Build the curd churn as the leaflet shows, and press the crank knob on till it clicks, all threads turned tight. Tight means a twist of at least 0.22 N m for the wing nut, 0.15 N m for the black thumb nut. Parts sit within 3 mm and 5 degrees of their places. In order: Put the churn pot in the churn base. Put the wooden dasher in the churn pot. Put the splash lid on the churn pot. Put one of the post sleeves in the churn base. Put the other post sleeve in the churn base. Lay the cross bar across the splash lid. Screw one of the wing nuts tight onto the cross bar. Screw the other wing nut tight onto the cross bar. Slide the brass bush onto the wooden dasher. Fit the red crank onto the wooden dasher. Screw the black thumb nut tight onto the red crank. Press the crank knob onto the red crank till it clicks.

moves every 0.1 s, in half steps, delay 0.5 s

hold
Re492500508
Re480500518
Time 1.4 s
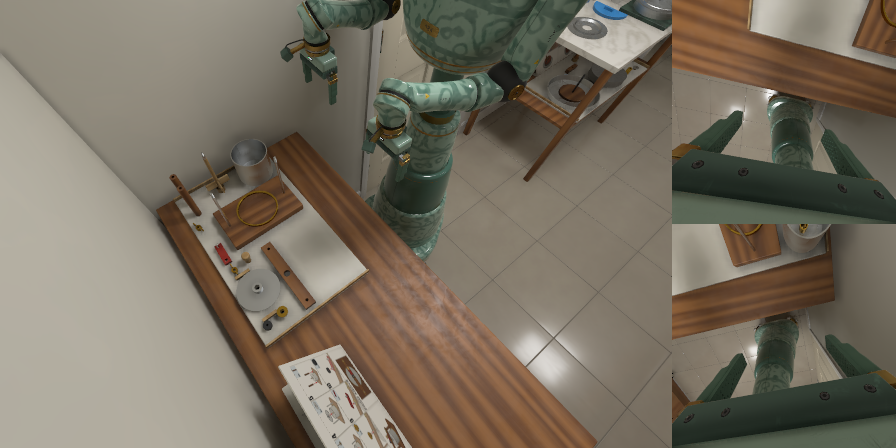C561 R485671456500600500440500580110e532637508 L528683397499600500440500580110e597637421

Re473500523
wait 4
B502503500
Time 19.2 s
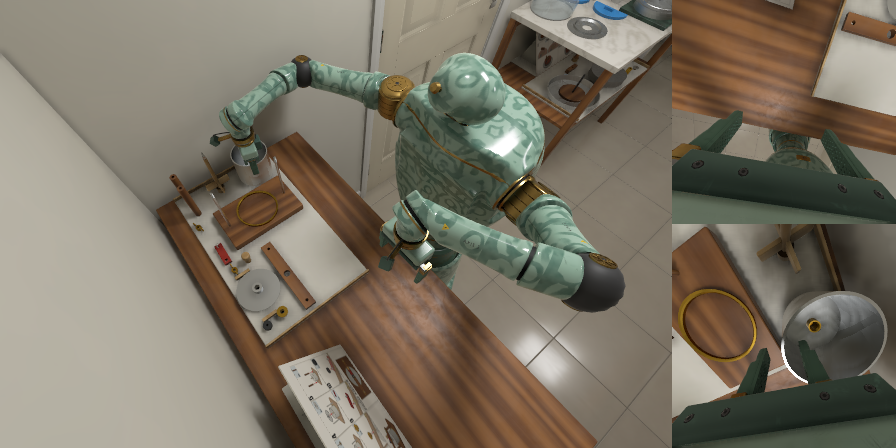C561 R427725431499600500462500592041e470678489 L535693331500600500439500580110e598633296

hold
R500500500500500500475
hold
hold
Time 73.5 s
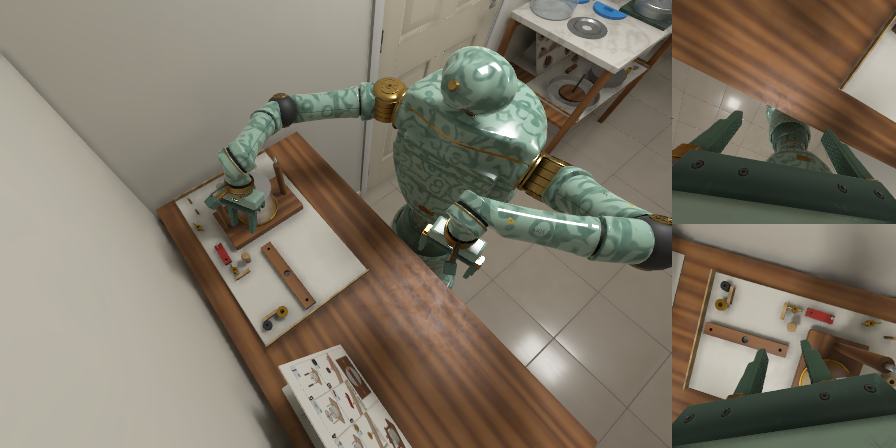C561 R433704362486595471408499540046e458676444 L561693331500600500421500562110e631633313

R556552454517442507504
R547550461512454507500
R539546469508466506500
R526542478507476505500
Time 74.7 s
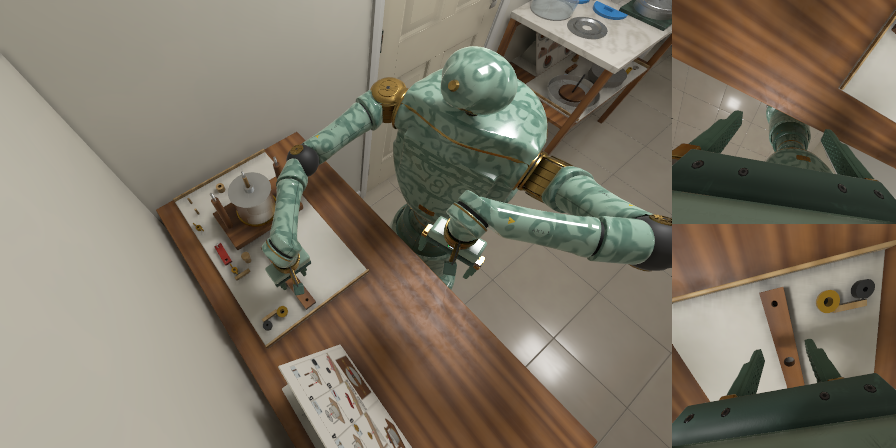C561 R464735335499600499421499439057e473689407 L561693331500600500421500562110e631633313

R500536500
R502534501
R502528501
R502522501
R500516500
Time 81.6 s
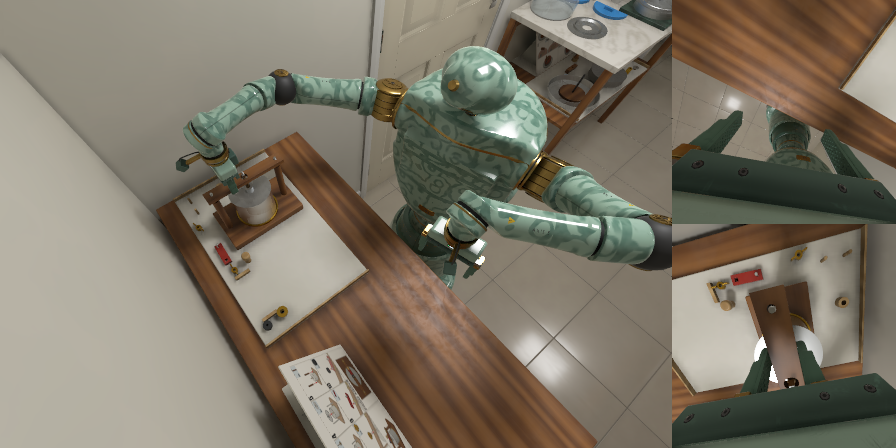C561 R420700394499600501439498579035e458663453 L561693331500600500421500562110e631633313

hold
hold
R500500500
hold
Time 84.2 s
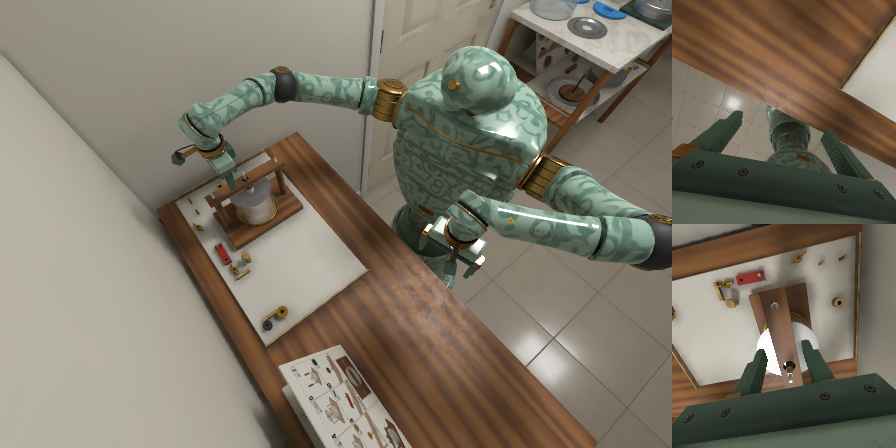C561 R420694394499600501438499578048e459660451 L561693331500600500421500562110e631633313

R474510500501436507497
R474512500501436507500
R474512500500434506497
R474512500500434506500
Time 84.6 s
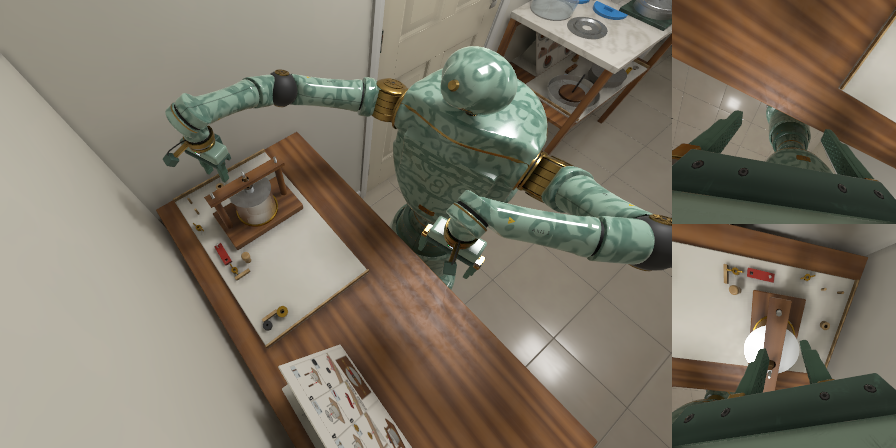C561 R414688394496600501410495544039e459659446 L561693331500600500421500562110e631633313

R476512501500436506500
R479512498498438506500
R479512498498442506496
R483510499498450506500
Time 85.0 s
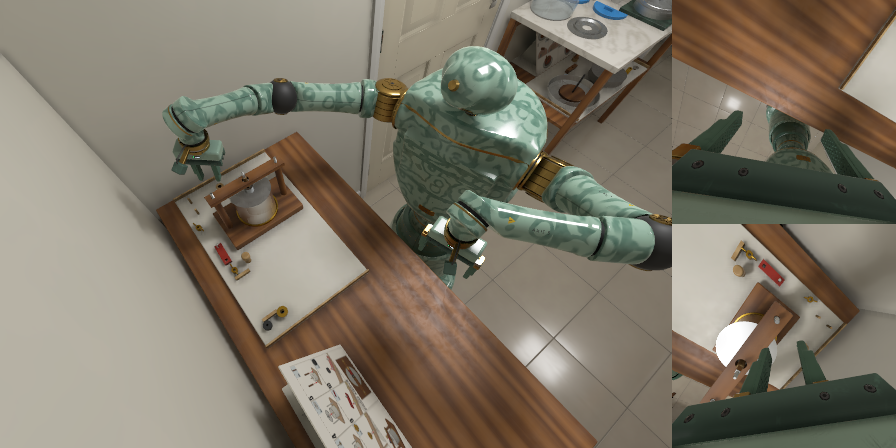C561 R408690394491600499401491495033e459664443 L561693331500600500421500562110e631633313

R487508501497458503500
R489504500497468503500
R494504500499478502500
R497502501501488503500
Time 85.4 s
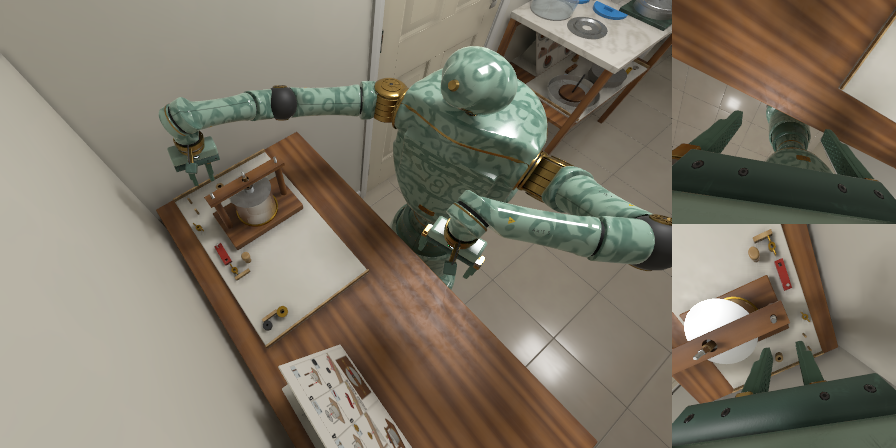C561 R403693394489599493412487454033e458668442 L561693331500600500421500562110e631633313

hold
hold
hold
B498495503
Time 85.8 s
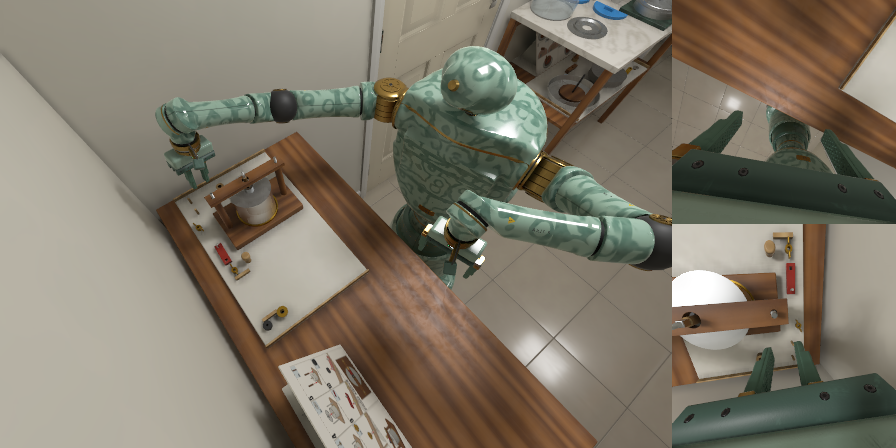C561 R400695393489599487434483427029e458670441 L561693331500600500421500562110e631633313

B494486510
B489477516
B486470520
B485465524
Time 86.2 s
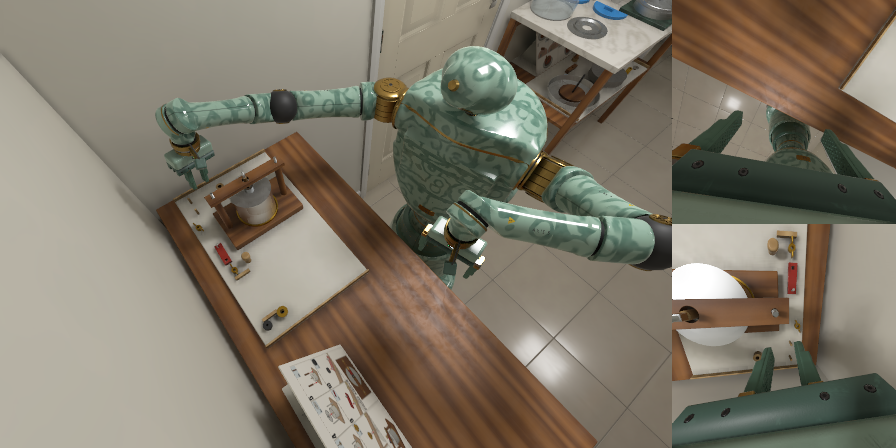C561 R399695393489599487437483425029e458670441 L561693331500600500421500562110e631633313

B484463526
B484464525
B485467523
B488473519
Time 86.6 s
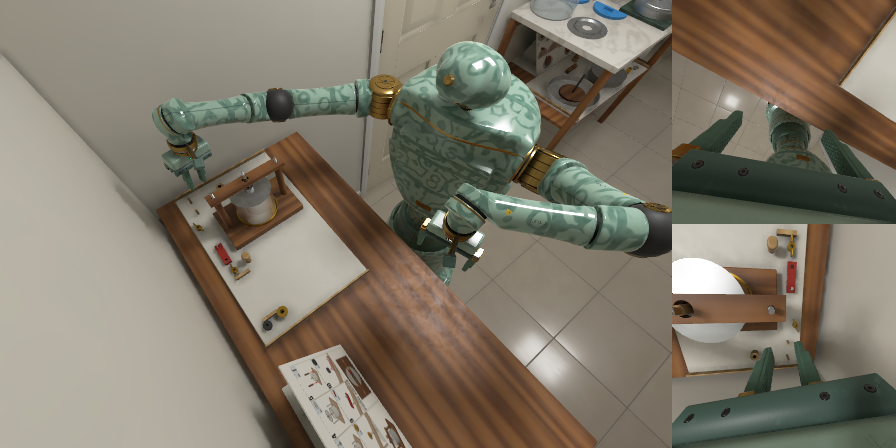C561 R397695394489599487439483422029e455670443 L561693337500600500419500559110e631633320

B491480513
R502498496 B495490506
hold
R503496497500500500500
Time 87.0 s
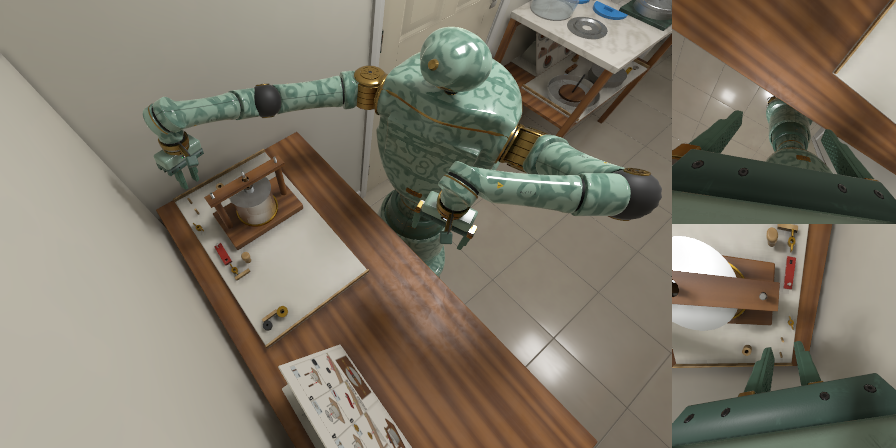C561 R392695394491599486445483418029e446670447 L559693350500600500415500552110e631633338

R503498499
hold
hold
hold
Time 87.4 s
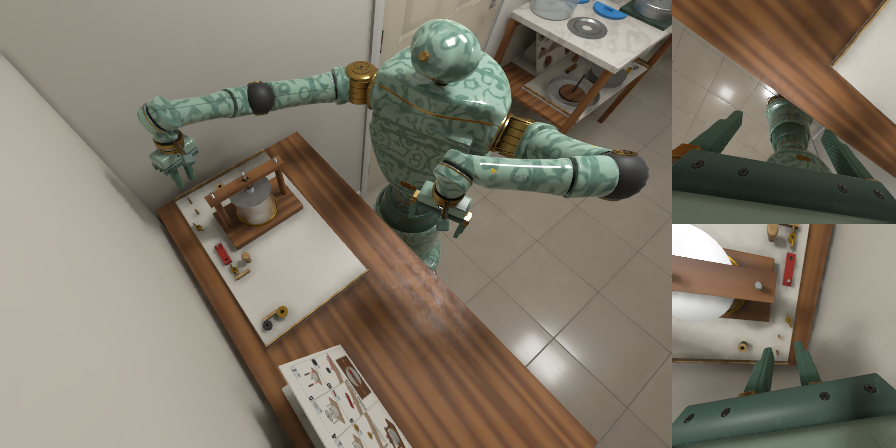C561 R390695394491599486448483416029e441670449 L558693356500600500413500550110e630633348

hold
R500504500 L500504500
R500516500e497522497 L500514500e499514497
R500530500e493540497 L500528500e498526495
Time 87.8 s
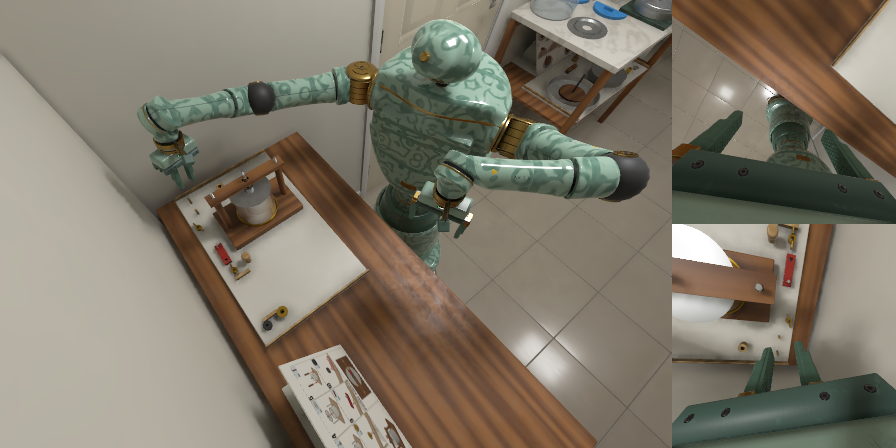C561 R390695394491599486448483416029e441670449 L558693356500600500413500550110e630633348

R498542499e489548500 L499540497e498536490
R498546499e488550504 L499546497e496538488
R500538500500500500500e490544504 L499538502503500499500e498534490
R502534501e488540502 L501534503e497534492
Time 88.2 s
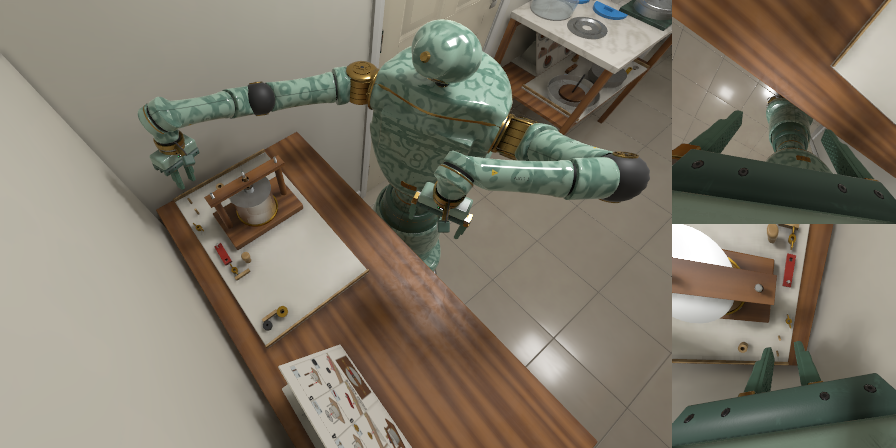C561 R390696394491599486448483416029e441670449 L559694356500600500413500550110e630634348

R502536501e488542504 L502536501500500500500e499536491
R500536500501500498500e488540504 L500534500e499536491
R499540502e488544504 L500538500e498540488
R501540503e487548505 L502542501e496542488
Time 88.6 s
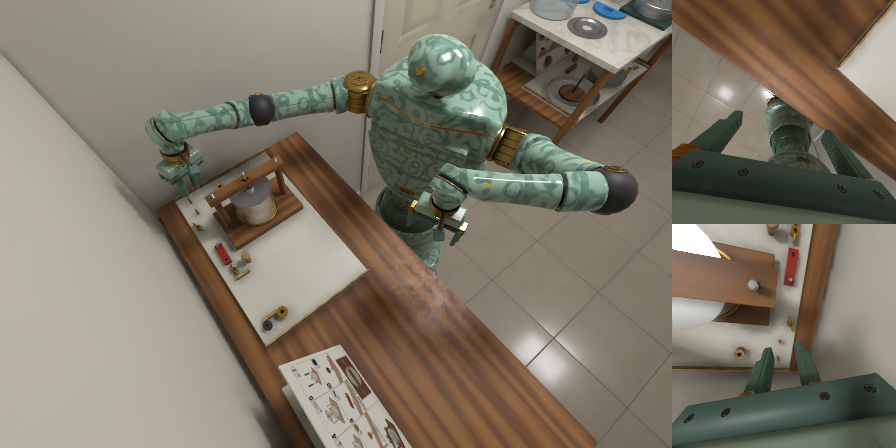C561 R390706393491599486448483416029e439680450 L558704355501600500413500550110e630641345

R500538500e488544508 L500540500e498538488
R500540500e488544508 L502540501e496540488
R502542501500500500500e488546508 L502542501e496540488
R502536501e488542508 L501538503e496538488
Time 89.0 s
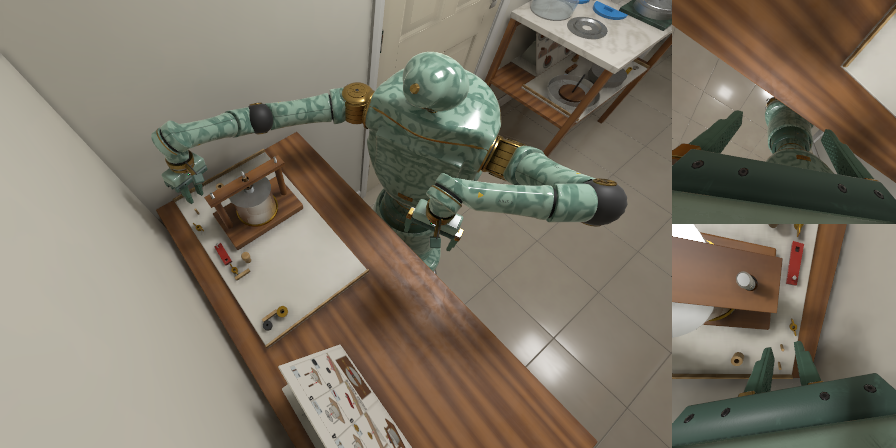C561 R390714393492599486448484416029e437690451 L558712355501600501413500550110e629648343

R501534503e488538508 L501534503e496536490
R501536503e489540511 L501538503e496538488
R501532503e490538509 L501534503e498536490
R503522503e491532507 L501522503e500530494
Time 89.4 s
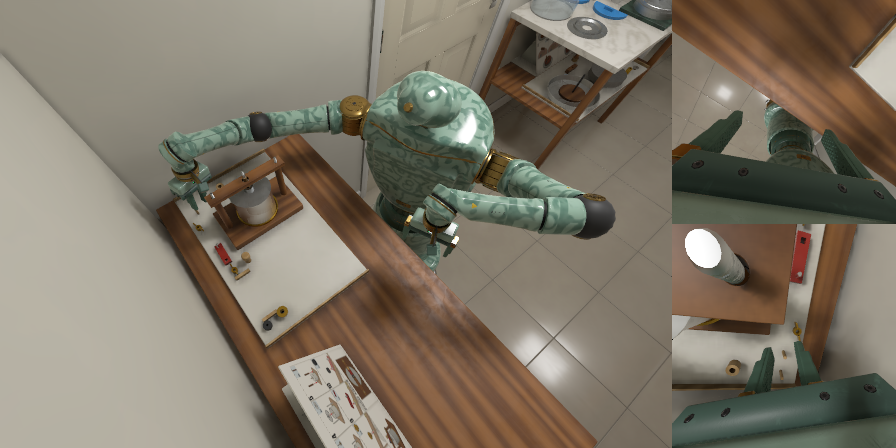C561 R390724393492599487448484416029e434700452 L558721355501600501413500550110e629658340

R503506503497500501500 L503508503497500501500
R501496503
hold
hold
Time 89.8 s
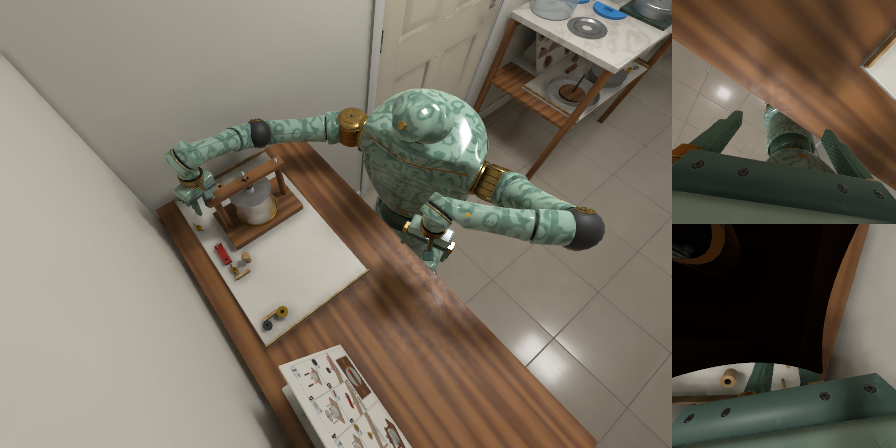C561 R390732394491599487448484416029e431709454 L558730355501600501413500550110e628666338

hold
R498500499
R486490488
R471482475
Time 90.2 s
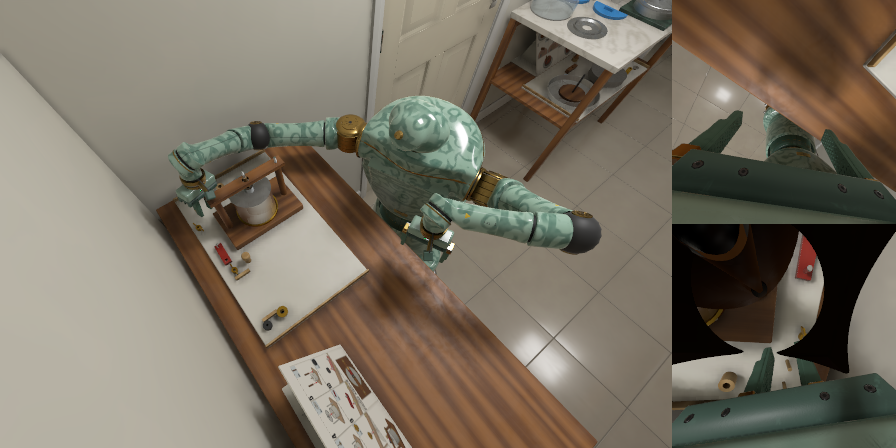C561 R390733394491598485448483417029e430713456 L559731356500600499413500550110e628670337

R464486466
R464494466502500501500
R477508477
R489518489
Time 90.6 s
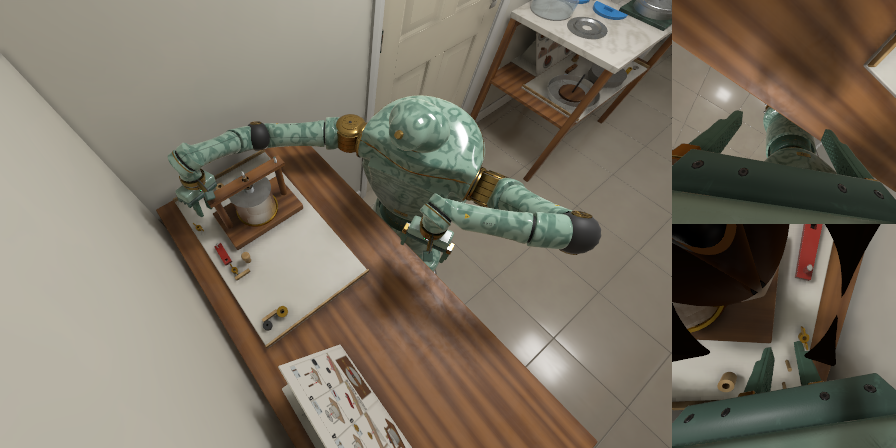C561 R389733394491599485448483417029e430713455 L559732356500600500413500550110e628670337

R494514498
hold
hold
hold
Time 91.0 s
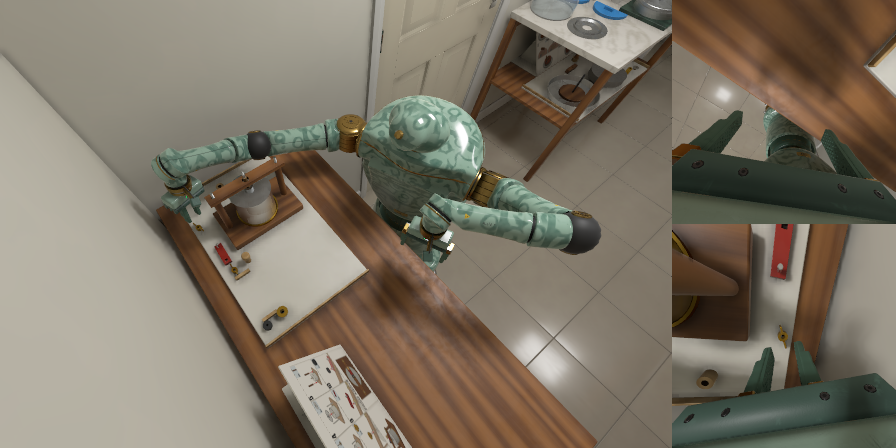C561 R382731387492599486448484416029e432709441 L559732356500600500413500550110e628670337

hold
Re498490506
Re498482514
Re498478514
Re499476513
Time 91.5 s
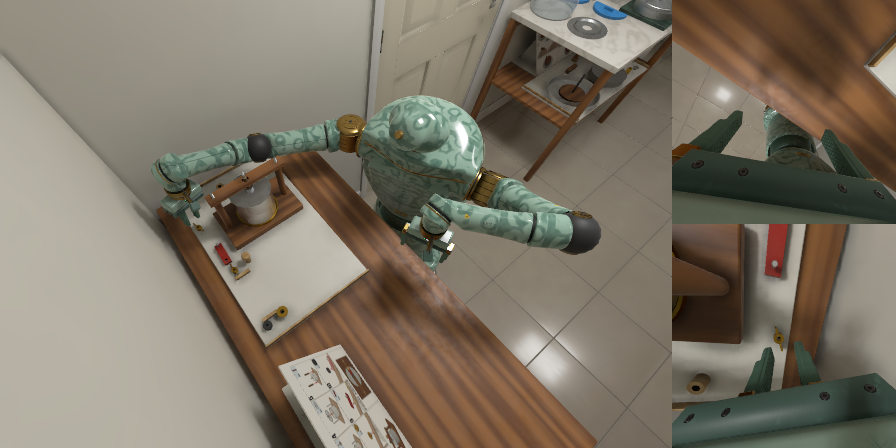C561 R381734386491599486448484416029e432710439 L559732356500600500413500550110e628670337

Re500476511
R502498501e501480509
Re501480507
Re501478507
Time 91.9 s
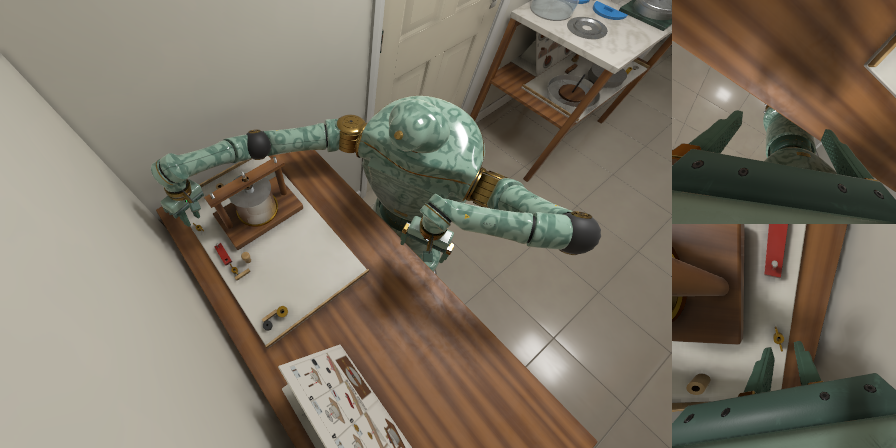C561 R381734386491599486448484416029e432708441 L559732356500600500413500550110e628670337

Re503474508
hold
hold
hold
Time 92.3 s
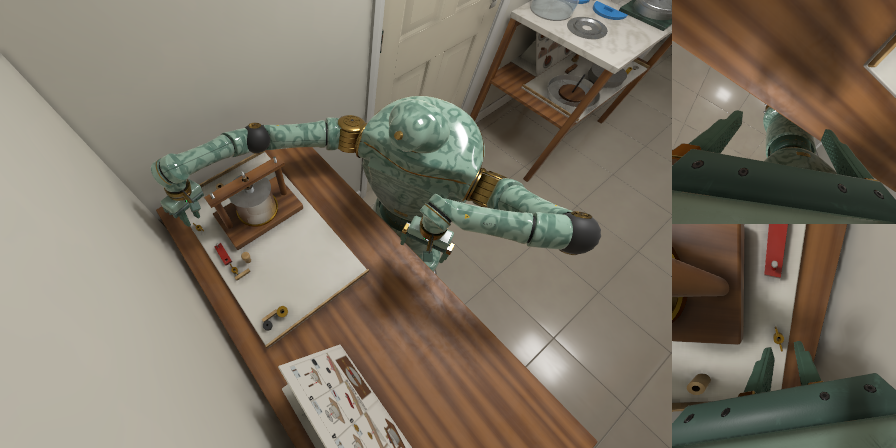C561 R381734386491599486448484416029e432704443 L559732356500600500413500550110e628670337

hold
R501512503
R501526503499502497500
R501536503
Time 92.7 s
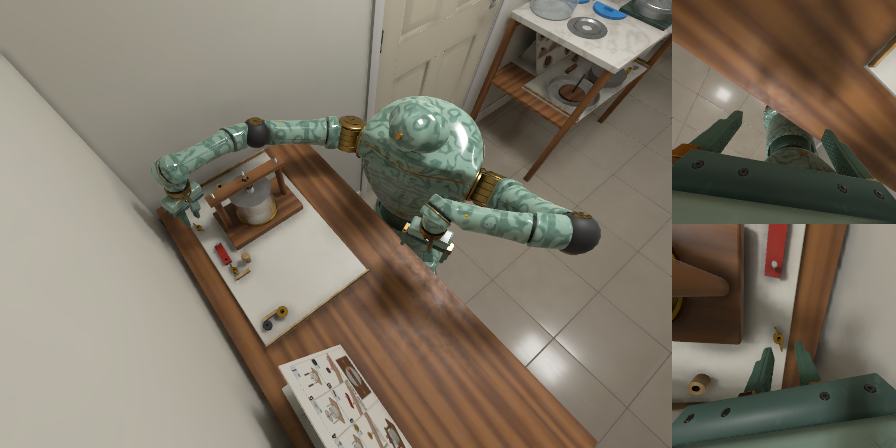C561 R381734386491599486448484416029e433699445 L559732356500600500413500550110e628670337

R501540503
R501536503
R502530501
R502522501
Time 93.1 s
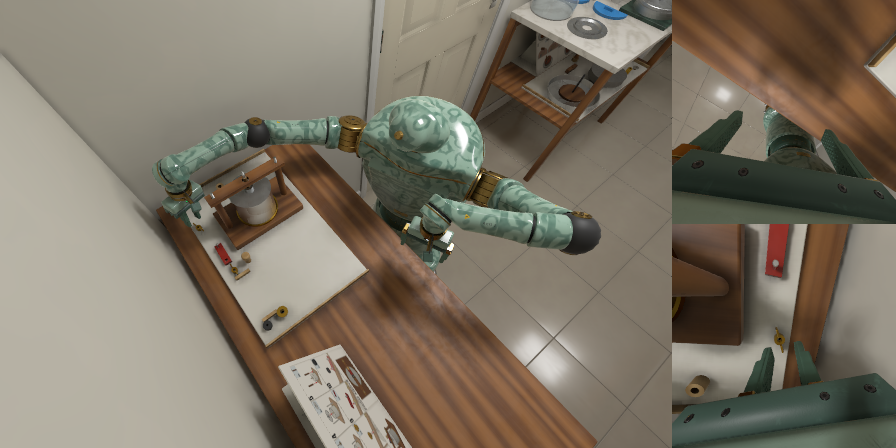C561 R381736386491599486447484417029e433700445 L559732356500600500413500550110e628670337

R500514500
R499508502
hold
hold
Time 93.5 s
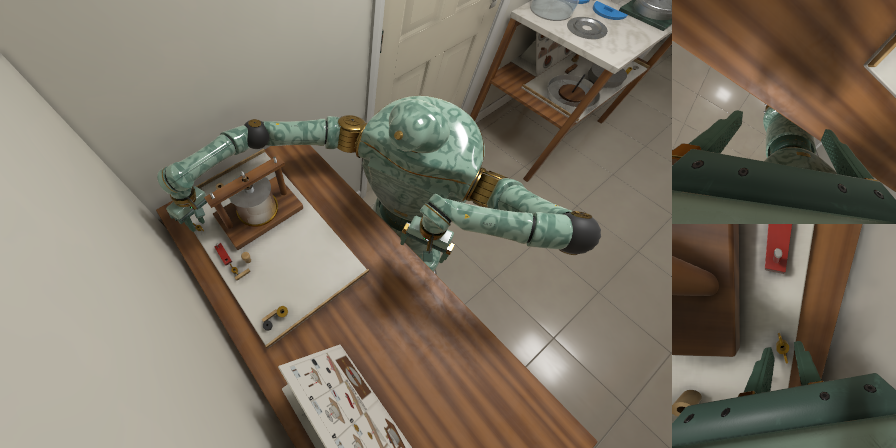C561 R381744386492599486447484417029e432704448 L559732356500600500413500550110e628670337

R502498501500500500471
hold
hold
hold
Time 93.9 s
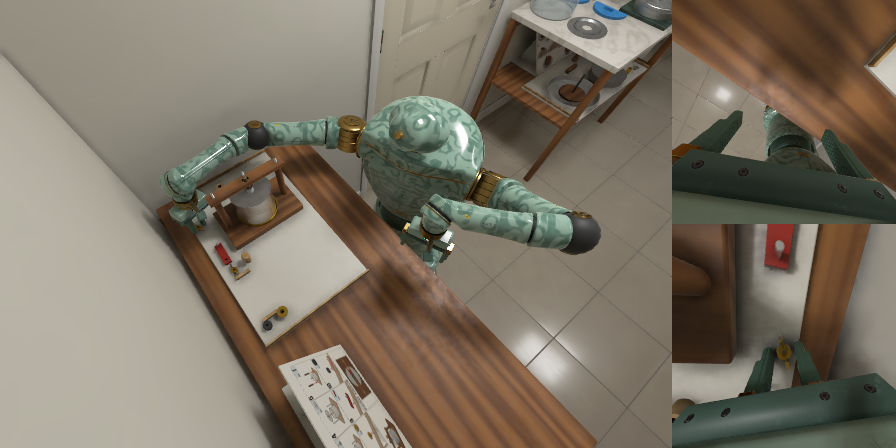C561 R381747386492599486447484417029e431705448 L559732356500600500413500550110e628670337

hold
hold
R501476503
R503448503
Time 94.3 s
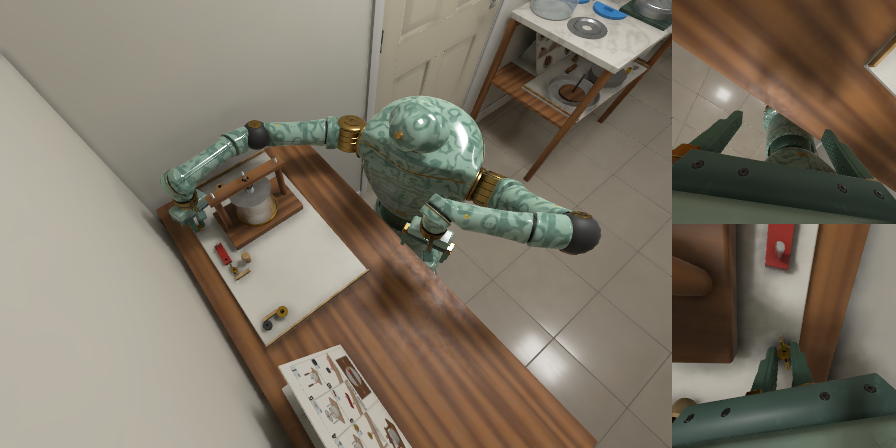C561 R381747386492599486447484417018e431705448 L559732356500600500413500550110e628670337

R510428508e507462499
R518418514
R531412524
R543412533
R549420540
R550432540
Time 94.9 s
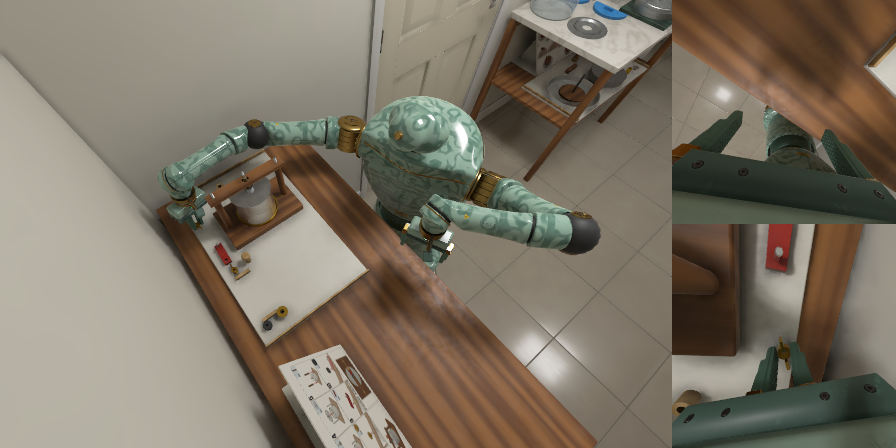C561 R381742386492599486447484417018e432703448 L558732356500600500413500550110e628670337

R547446537
R541458532
R532468526
R525476519
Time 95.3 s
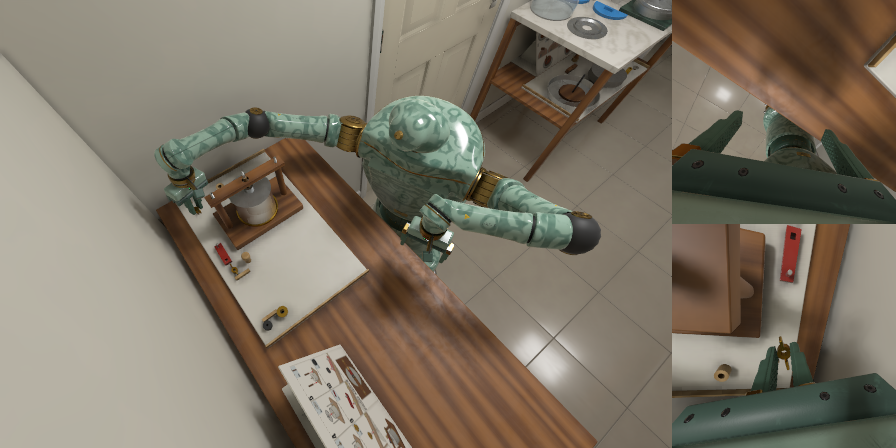C561 R387723391492599486447483417018e433695453 L559732356500600500413500550110e628670337

R513488510
hold
hold
R502498501
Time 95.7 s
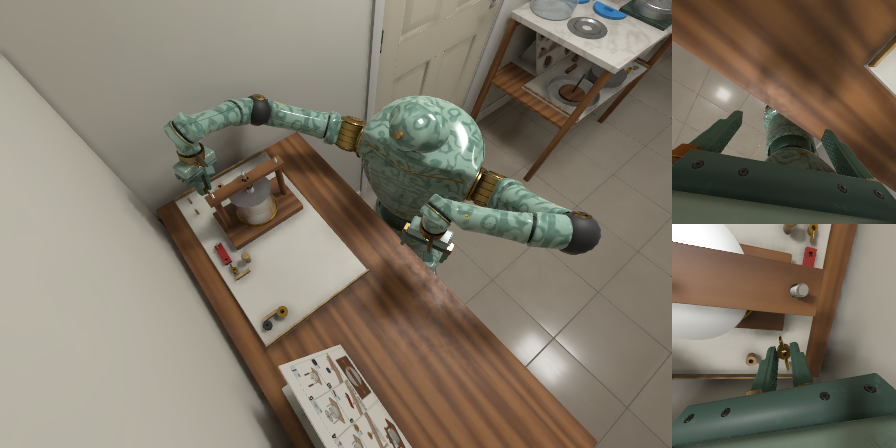C561 R397711399492599486447483417018e434691462 L559732356500600500413500550110e628670337

R502496501
R501488503e502490501 L501490503e503492503
R503474503e504478502 L503476503e504476510
R505458504499500502500e506466500 L503460503e505462515
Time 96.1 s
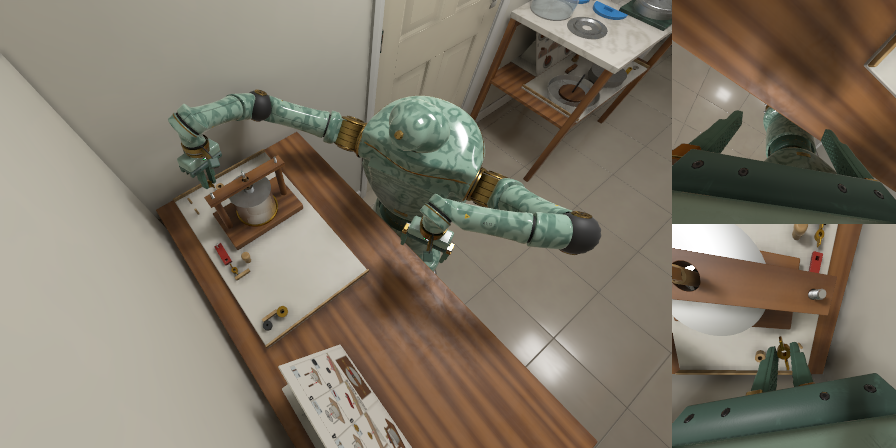C561 R401708402492599486447484417018e435690464 L559732356500600500413500550110e628670337

R504448506e509458499 L503450503e506456518
R501450503e510456496 L503450503e506456518
R500454500e509458495 L501454503e505458515
R500456500e508458497 L500458500e504458512
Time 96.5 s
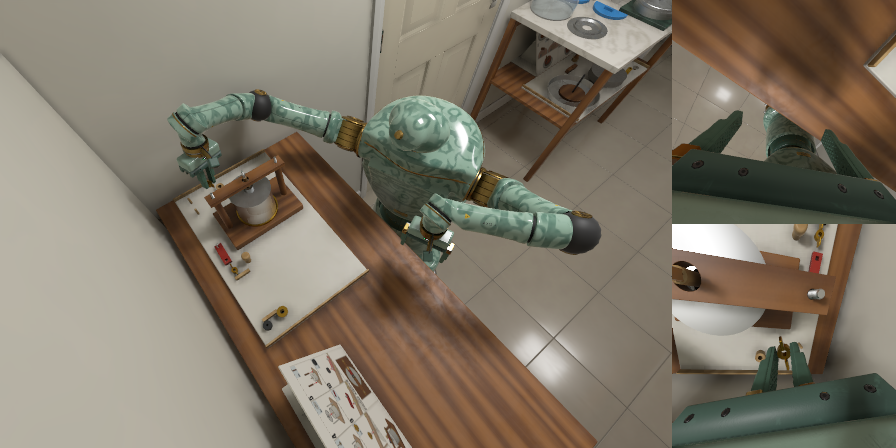C561 R401707402493599486447484417018e435689464 L559731356500600500413500550110e628669337

R501458503e509458499 L500458500499500502500e503458514
R502458501e510458498 L502458501e503458514
R500458500e509458495 L500460500e502458512
R501456498e509458493 L500458500e499458513
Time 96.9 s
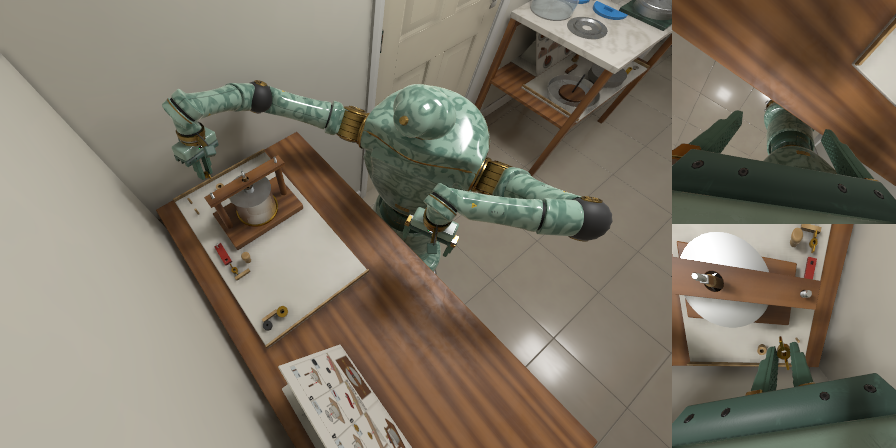C561 R401696403492599486447484417018e437680464 L559721356500600500413500550110e630660341

R499458497e510458491 L500458500e500458511
R499466497e509464495 L501464498500500500500e499462508
R499480497500500500500e503476497 L501480498501500498500e496472505
R498496499
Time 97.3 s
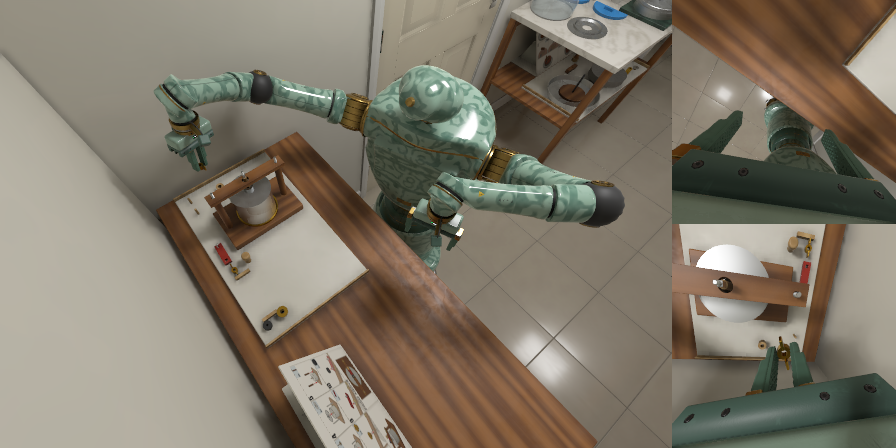C561 R401687403492599486447484417018e439670463 L559711356500600500413500550110e631650344

L498500499
hold
hold
hold
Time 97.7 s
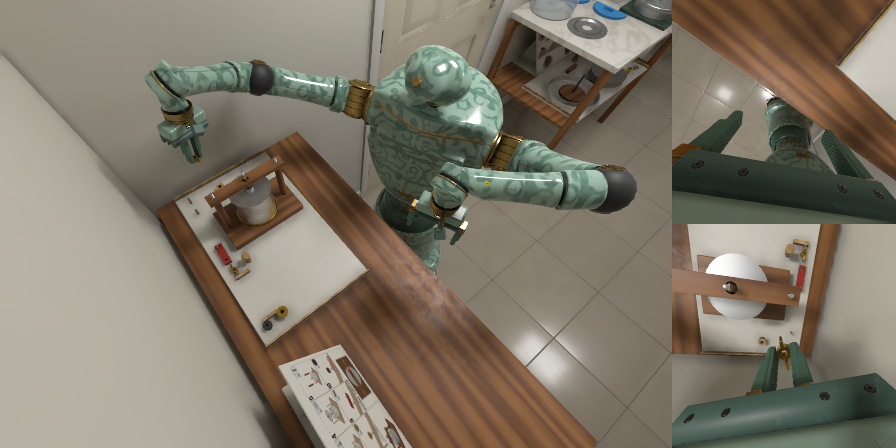C561 R401678402492599486447484417018e441661461 L559702356500600500413500550110e631641347

R504500495501514498500
R506504490501530498500
R507504488503538499500
R508504486503544499500
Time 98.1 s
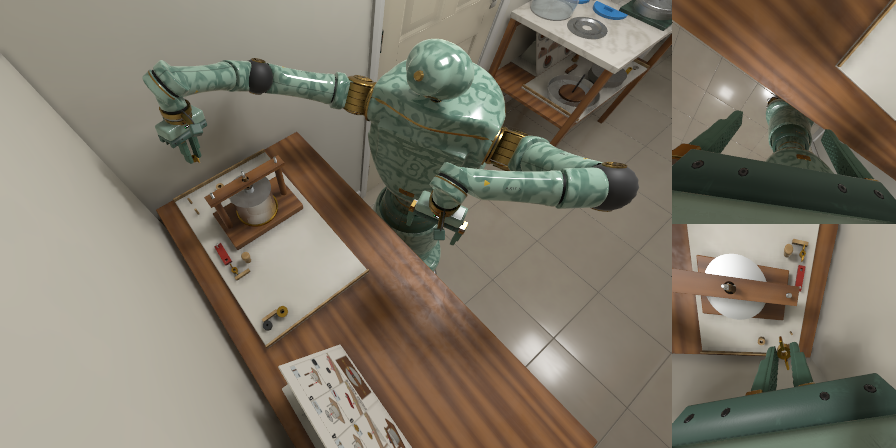C561 R400678401492599486447484417018e441660461 L558702355501600500413500550110e630640347

R509506482501554498500
R512508481501558498500
R512510481502560496500
R512510481502560496500
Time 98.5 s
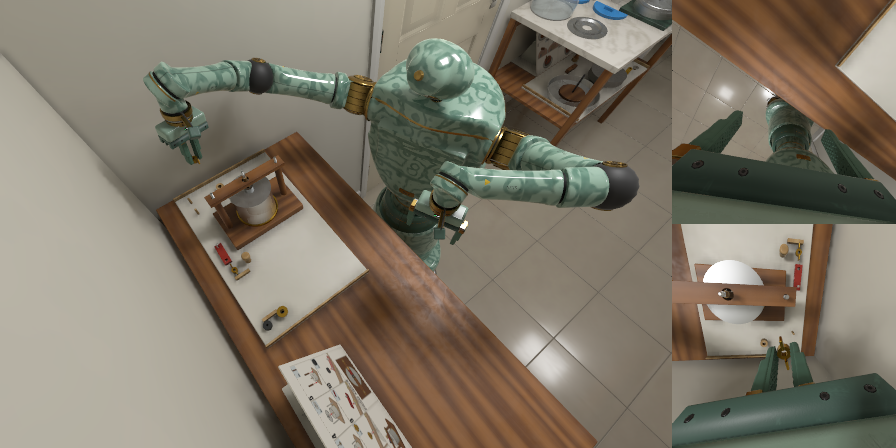C561 R401678400492599487437485423018e441659460 L559702356500600500413500550110e630640347

R512510481502562496500
R512512481502562496500
R512512481500560496500
R510514480499560497500
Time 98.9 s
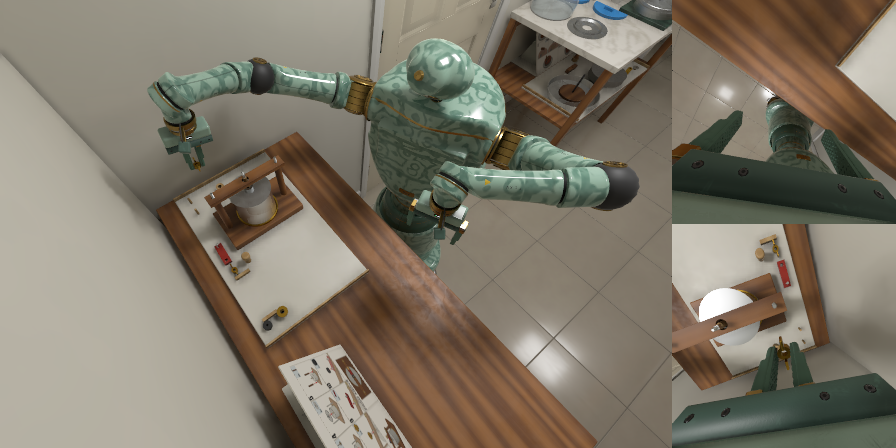C561 R403680397489599493413487453018e443657456 L559702356500600500413500550110e630640347

R514518478499558497500
R514520478499550497500
R512522481499544497500
R509522489499536497500
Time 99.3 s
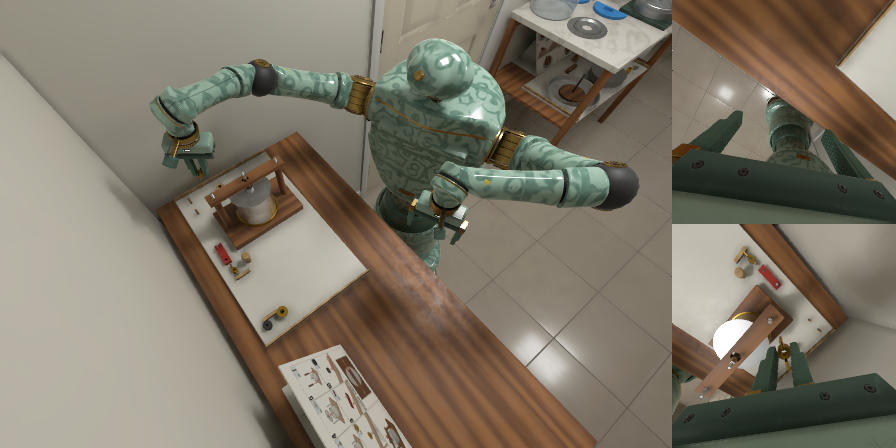C561 R406683392491600499400491499018e445654451 L559702356500600500413500550110e630640347

R505518493498526499500
R503514497498518499500
R502508501500510500500
hold
